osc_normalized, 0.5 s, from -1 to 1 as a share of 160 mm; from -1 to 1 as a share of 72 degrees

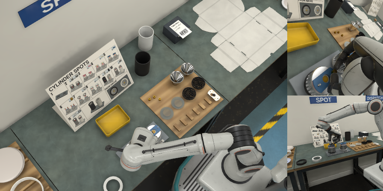R 496 299 87, 1 1 -100, 33 -94 -1, 3, tips 24 49 154, 26 82 157, 9 64 89, -14 61 79, -31 60 72. Base. Camera 214 678 1566, 26 -36 -89, -76 -65 4

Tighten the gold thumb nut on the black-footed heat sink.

[0.000, 0.000, 0.000, 0.000, 0.000, 0.000, 0.89, 0.005, -0.016, 0.005, -0.008, 0.033, 0.002, 0.000, -0.013, 0.068, 0.002, -0.024, 0.055, 0.002, -0.024, 0.065, 0.000, 0.000, 0.000]
